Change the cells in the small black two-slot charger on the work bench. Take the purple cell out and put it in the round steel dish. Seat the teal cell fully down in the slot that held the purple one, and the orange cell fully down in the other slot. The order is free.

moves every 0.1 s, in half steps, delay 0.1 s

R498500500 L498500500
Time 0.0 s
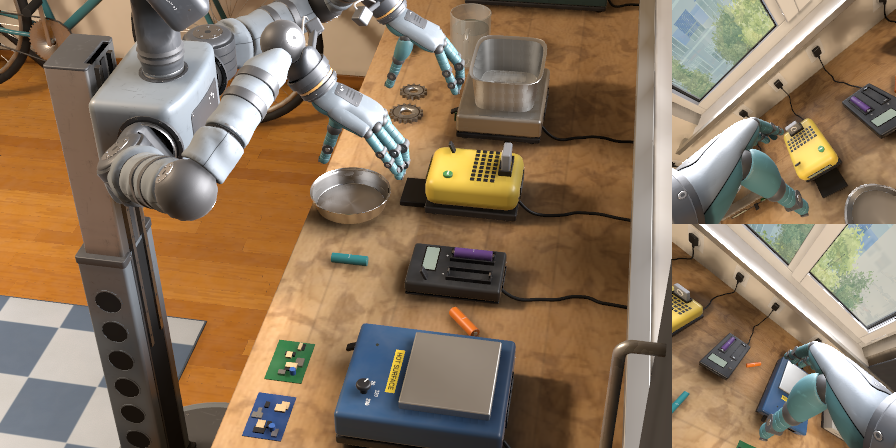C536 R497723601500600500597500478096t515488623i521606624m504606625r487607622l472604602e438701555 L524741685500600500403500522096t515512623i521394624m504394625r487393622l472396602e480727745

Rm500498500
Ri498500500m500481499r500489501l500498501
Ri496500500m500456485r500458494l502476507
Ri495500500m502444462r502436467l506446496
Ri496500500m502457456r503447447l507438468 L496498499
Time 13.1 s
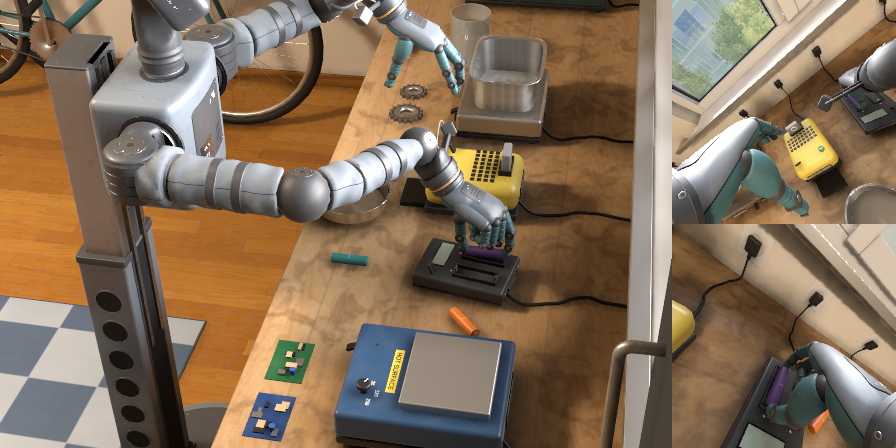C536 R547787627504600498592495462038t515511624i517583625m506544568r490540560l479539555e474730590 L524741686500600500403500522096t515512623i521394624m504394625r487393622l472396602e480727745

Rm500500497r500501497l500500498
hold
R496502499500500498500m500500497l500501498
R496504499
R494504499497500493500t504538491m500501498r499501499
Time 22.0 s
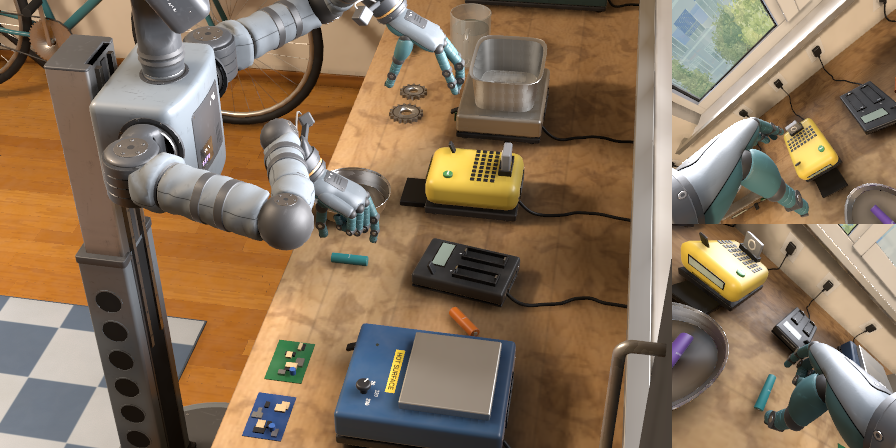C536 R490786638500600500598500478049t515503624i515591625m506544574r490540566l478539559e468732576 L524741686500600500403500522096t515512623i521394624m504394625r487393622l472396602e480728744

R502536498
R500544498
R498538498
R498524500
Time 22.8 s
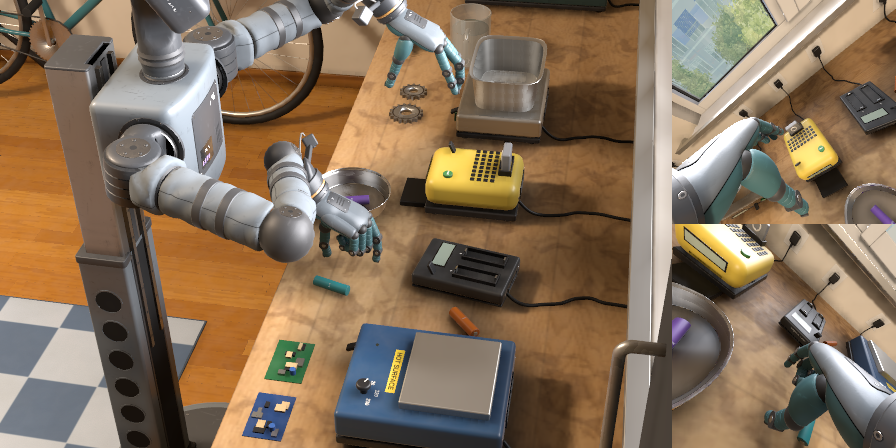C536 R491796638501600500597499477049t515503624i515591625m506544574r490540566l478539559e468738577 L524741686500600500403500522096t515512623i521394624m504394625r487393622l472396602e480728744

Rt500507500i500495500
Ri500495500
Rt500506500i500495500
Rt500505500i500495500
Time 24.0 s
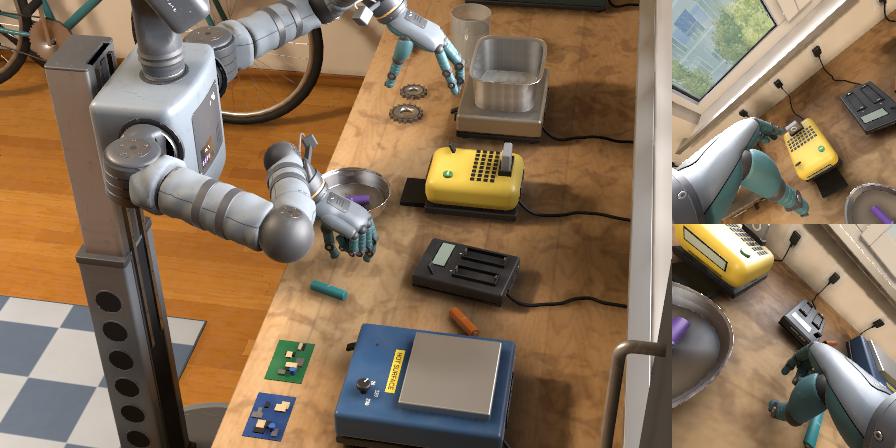C536 R491796637501600500597499477025t515518624i515573625m506543574r490540566l478539559e468738577 L524741686500600500403500522096t515512623i521394624m504394625r487393622l472396602e480728744

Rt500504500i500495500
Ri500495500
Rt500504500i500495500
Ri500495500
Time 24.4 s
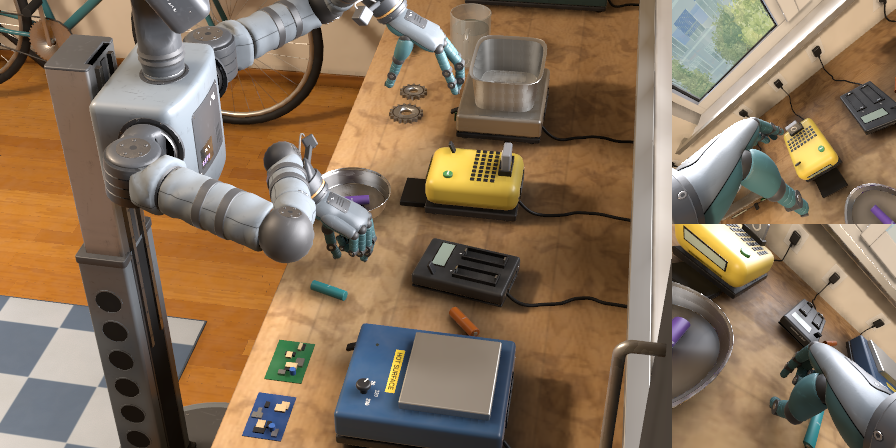C536 R491796637501600500597499477019t515522624i515568625m506543574r490540566l478539559e468738577 L524741686500600500403500522096t515512623i521394624m504394625r487393622l472396602e480728744

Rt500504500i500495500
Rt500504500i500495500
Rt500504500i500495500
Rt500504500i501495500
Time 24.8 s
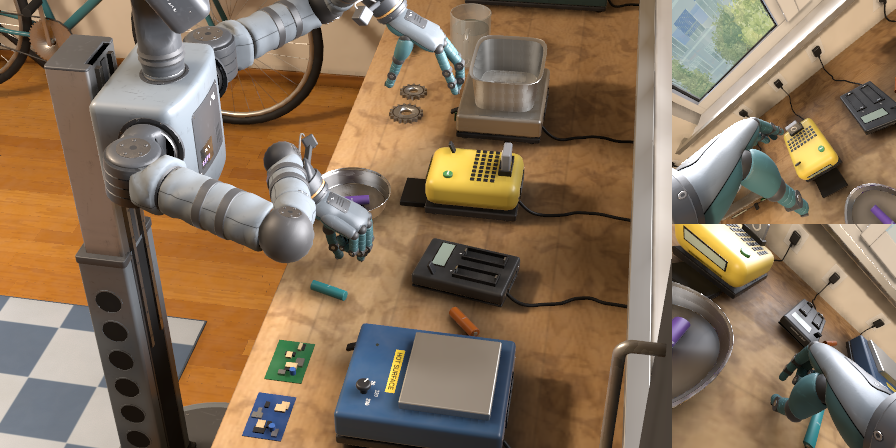C536 R491796637501600500597499477012t515526624i515563626m506543574r490540566l478539559e468738577 L524741686500600500403500522096t515512623i521394624m504394625r487393622l472396602e480728744

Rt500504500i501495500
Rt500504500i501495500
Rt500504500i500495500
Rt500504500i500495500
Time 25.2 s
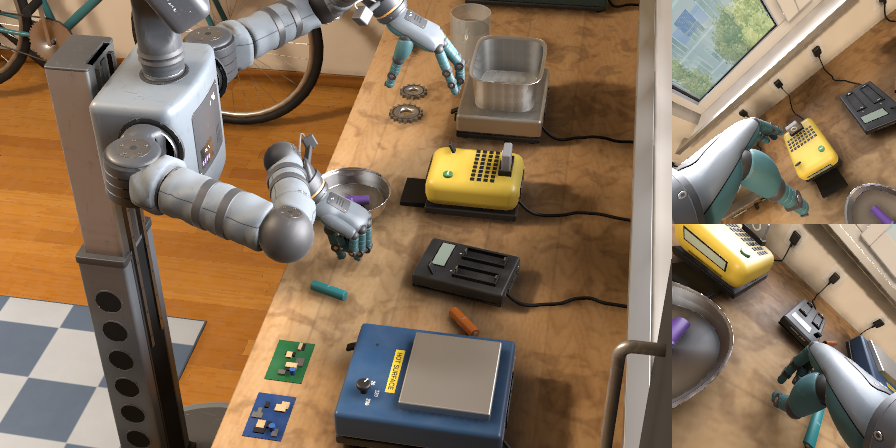C536 R491796637501600500597499477004t515531624i516556626m506543574r490540566l478539559e468738577 L524741686500600500403500522096t515512623i521394624m504394625r487393622l472396602e480728744

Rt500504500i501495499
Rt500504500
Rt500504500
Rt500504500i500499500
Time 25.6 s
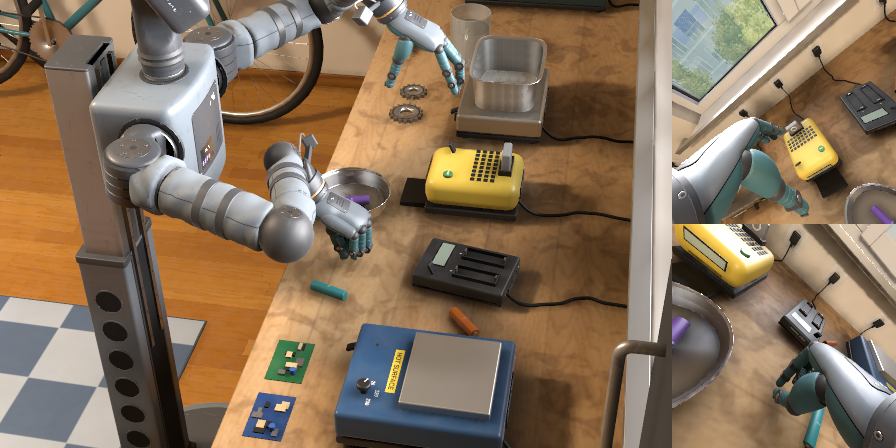C536 R491796637501600500597499477000t515535624i517551625m506543574r490540566l478539559e468738577 L524741686500600500403500522096t515512623i521394624m504394625r487393622l472396602e480728744

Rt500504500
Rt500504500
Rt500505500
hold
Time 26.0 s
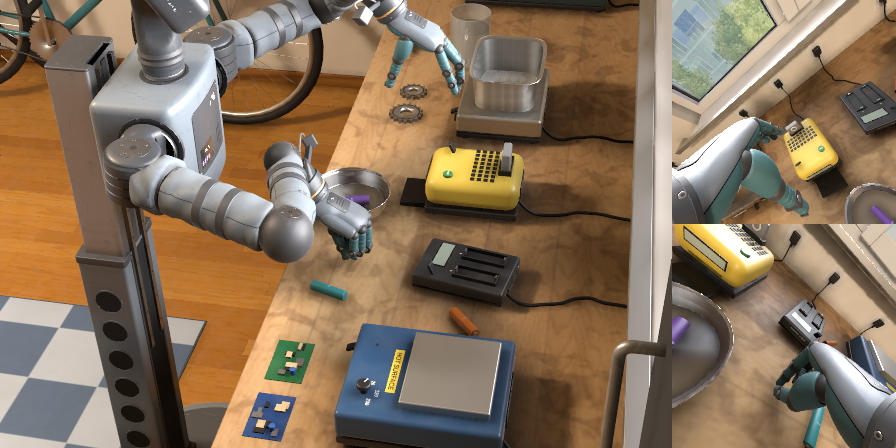C536 R491796637501600500597499477000t515539625i517552625m506543574r490540566l478539559e468738577 L524741686500600500403500522096t515512623i521394624m504394625r487393622l472396602e480728744

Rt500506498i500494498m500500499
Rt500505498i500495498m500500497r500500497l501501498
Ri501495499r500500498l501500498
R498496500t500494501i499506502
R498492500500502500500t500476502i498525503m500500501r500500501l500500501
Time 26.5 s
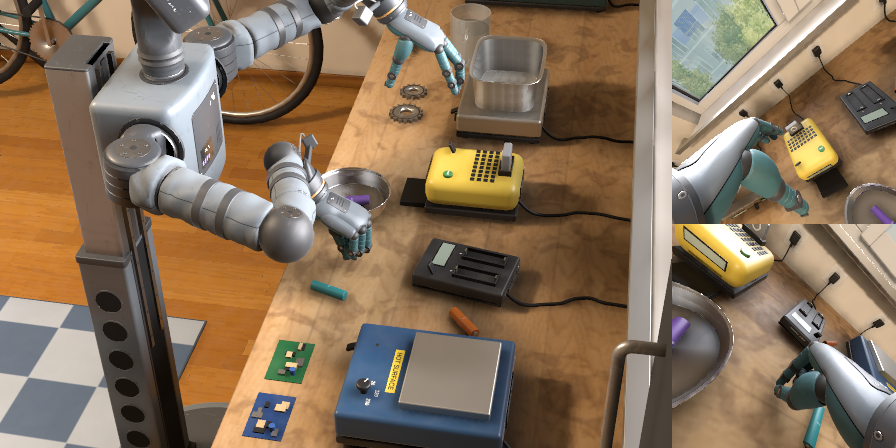C536 R491796637501600500597499477000t515540624i517552626m506544572r491540564l479539557e468738577 L524741686500600500403500522096t515512623i521394624m504394625r487393622l472396602e480728744

R497484497500506500500t500464500i498537500m500500503r500500502l500500502
R495480495500506500500t500468499i499534498
R494478492502506500500
R494478488500508500500
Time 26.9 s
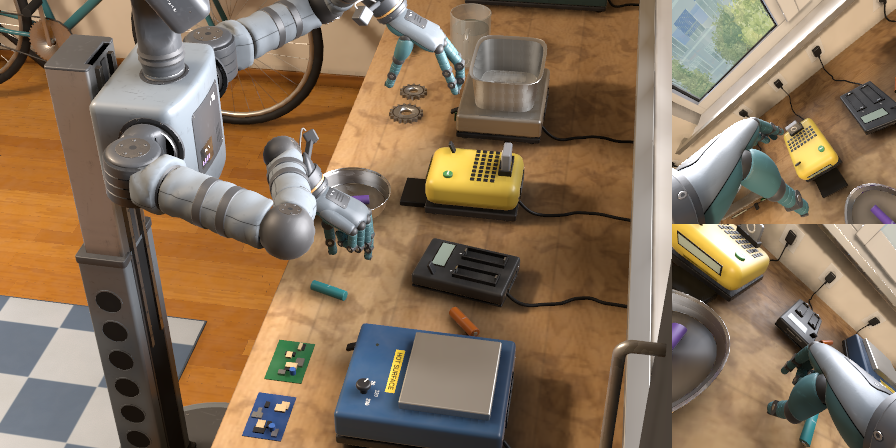C536 R490793637500600500597500474044t515506625i515586627m506543574r491540566l479539559e468736576 L524741686500600500403500522096t515512623i521394624m504394625r487393622l472396602e480728744

R493482486500508500500e499474496
R489486483500508500500e497472493
R488488481500508500500e495480487
R488492479500508500500e494482488
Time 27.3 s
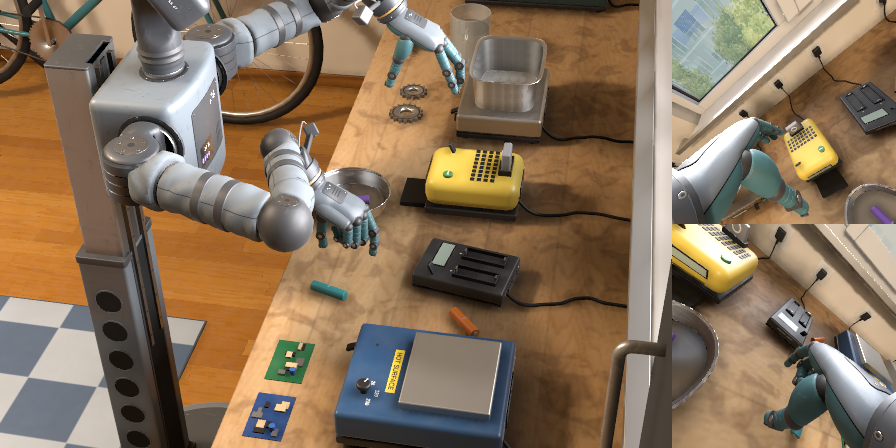C536 R489789634500600500595500469051t515502624i515591625m506543574r491540566l479539559e468732576 L525741686500600500403500522096t515512623i521394624m504394625r487393622l472396602e480727745

R486494478500508500500e493482486
R487494477500508500500e491480484
R487496477500508500500
R486498478500508500500
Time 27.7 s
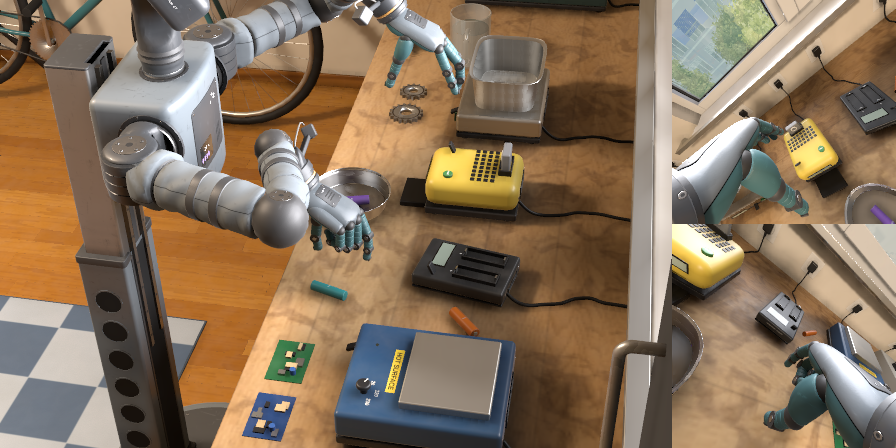C536 R487788629500600500593500462051t515502624i515591625m506543574r491540566l479539559e465728572 L524741686500600500403500522096t515512623i521394624m504394625r487393622l472396602e480727745

R486498478500508500500
R487498477500506500500
R487500477500506500500
R486500478500508500500e490488488
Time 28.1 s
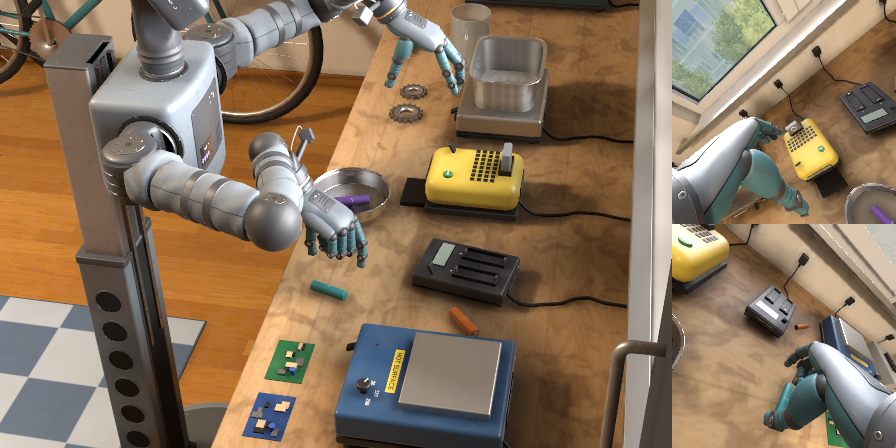C536 R484788624500600500590500457051t515502624i515591625m506543574r491540566l479539559e463728569 L524741686500600500403500522096t515512623i521394624m504394625r487393622l472396602e480727745

R488500479500508500500e490484488
R488500479500508500500e490486490
R488504479500508500500e490494490
R488506481500506502500
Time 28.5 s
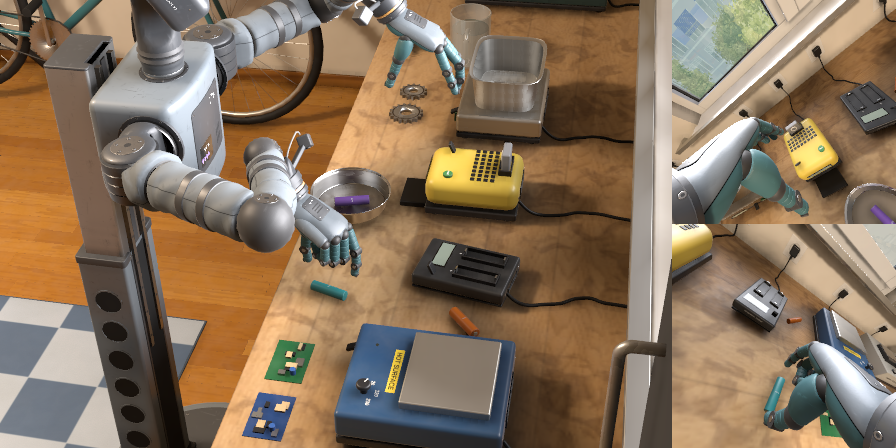C536 R482788620500600500588500452051t515502624i515591625m506543574r491540566l479539559e461725566 L524741686500600500403500522096t515512623i521394624m504394625r487393622l472396602e480728745

R491506486500504502500
R494504492500504500500
R497502497
hold
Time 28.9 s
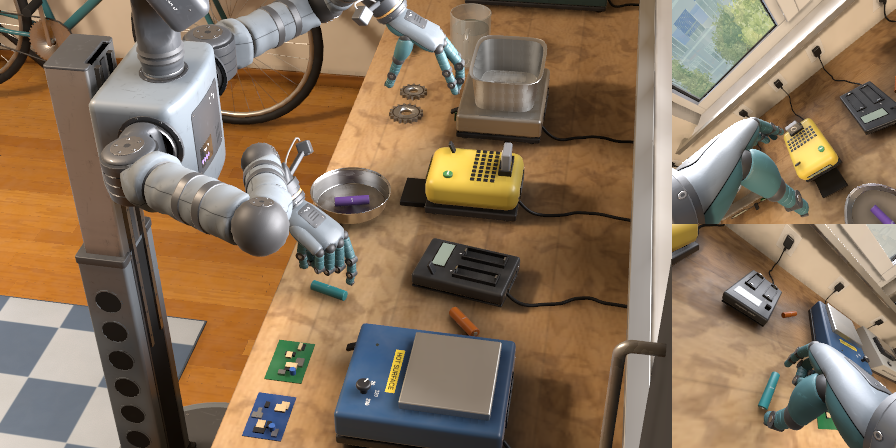C536 R480789617500600500586500449051t515502624i515591625m506543574r491540566l479539559e460725565 L524741686500600500403500522096t515512623i521394624m504394625r487393622l472396602e480728745

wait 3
R498500500
hold
hold
R498510500
R500520500500498500500
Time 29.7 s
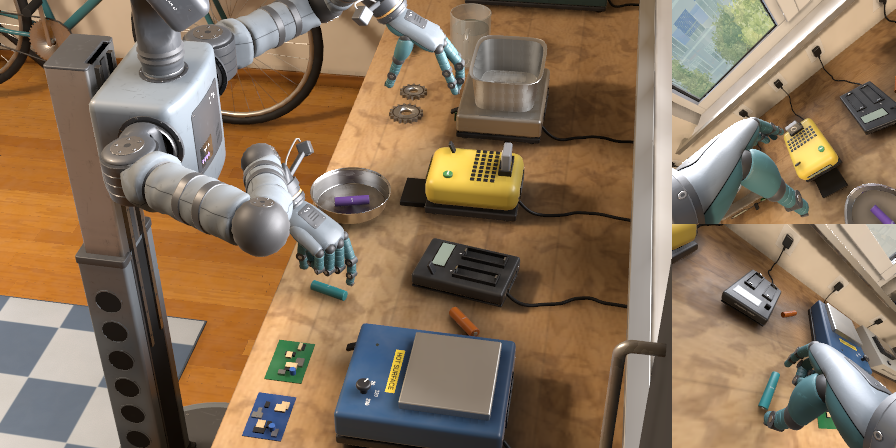C536 R481790617500600500586500449051t515502624i515591625m506543574r491540566l479539559e460726565 L524741686500600500403500522096t515512623i521394624m504394625r487393622l472396602e480728745

R500528498
R498530498
R498524498
R498512500500500498500
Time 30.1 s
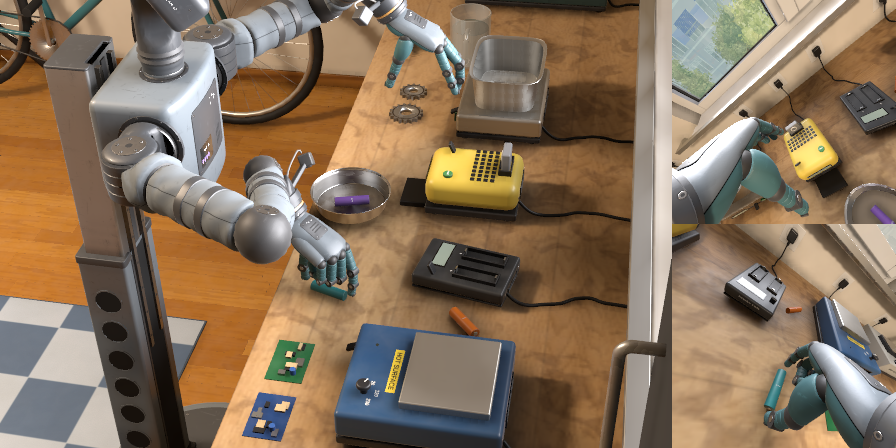C536 R481796617500600500586500449051t515502624i515591625m506543574r491540566l479539559e461730566 L524741686500600500403500522096t515512623i521394624m504394625r487393622l472396602e480728745

hold
hold
R498500500
Rt500505500i500494500
hold
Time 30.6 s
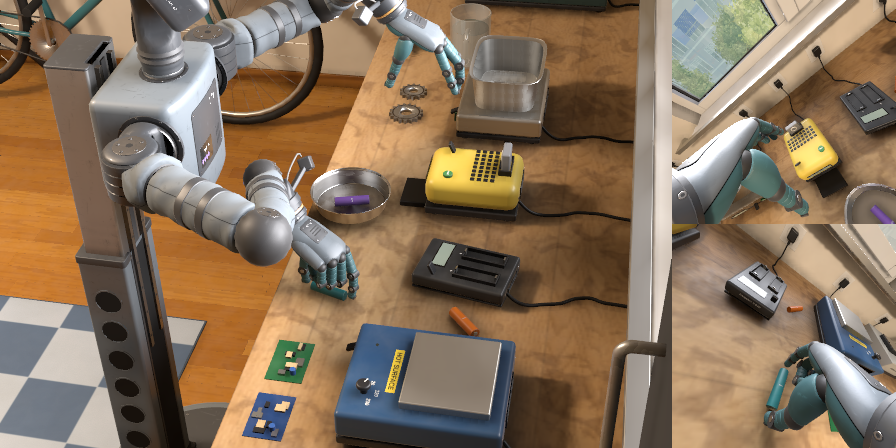C536 R481797617500600500586500450050t515503624i515590625m506543574r491540566l479539559e461730566 L524741686500600500403500522096t515512623i521394624m504394625r487393622l472396602e480728745

Rt500505500i500494500
Rt500505500i500494500
Rt500504500i500494500
Rt500499500i500499500
Rt501508500i501492500m500500499r499500499
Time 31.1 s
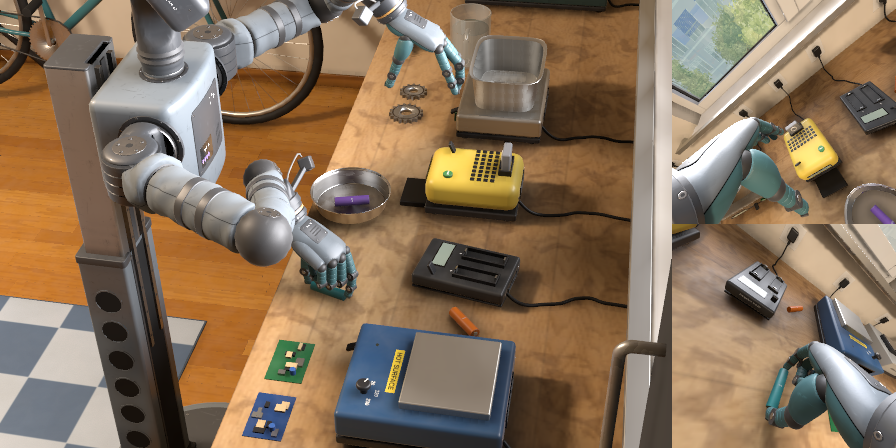C536 R481797617500600500586500450042t515507624i515584625m506543574r490540566l479539559e461730566 L524741686500600500403500522096t515512623i521394624m504394625r487393622l472396602e480728745

Rt501518499i502483499m500500497r500500497l500500498
Rt501525497i502477497
Rm500500497r500500497l501500497
Rt501525497i502476496m500500497r500500497
Rm500500497l501501498
Rm500500497r500500497l500500498
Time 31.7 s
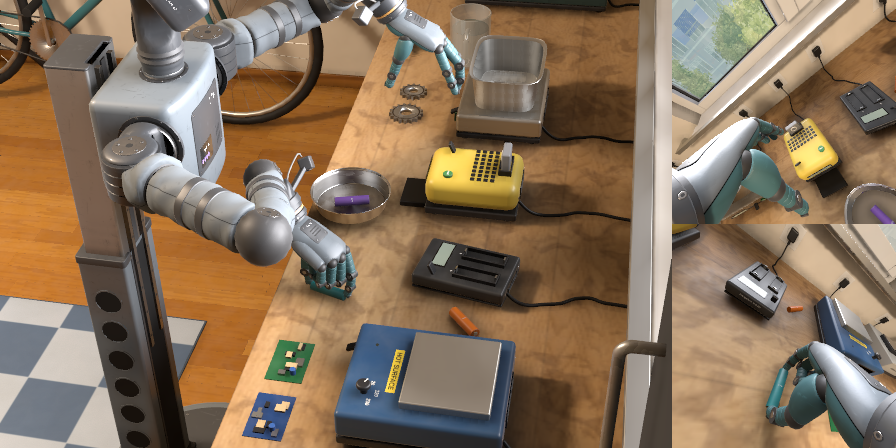C536 R481797617500600500586500450039t515509624i515582625m506544571r490540562l479539556e461730566 L524741686500600500403500522096t515512623i521394624m504394625r487393622l472396602e480728745

hold
Rt502525497m500500497r500500497l500500498
R498492500
R500480500
